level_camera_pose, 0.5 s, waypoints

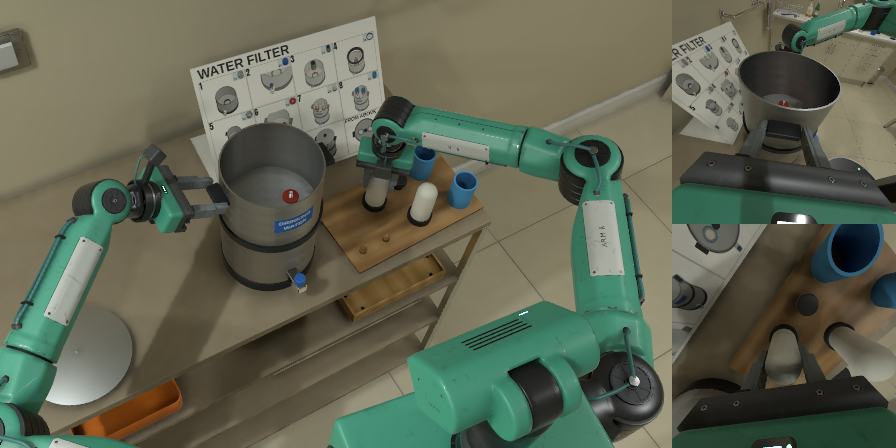R 220 1294 947, 0 100 0, 99 0 -17, 43. L -107 1099 758, 76 47 45, 51 0 -86, 50. Base. Camera 1374, 8 84 54, 100 -10 0
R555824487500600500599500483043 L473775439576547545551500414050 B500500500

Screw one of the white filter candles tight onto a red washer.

R555824487500600500599500483033 L473775439576547545551500414040
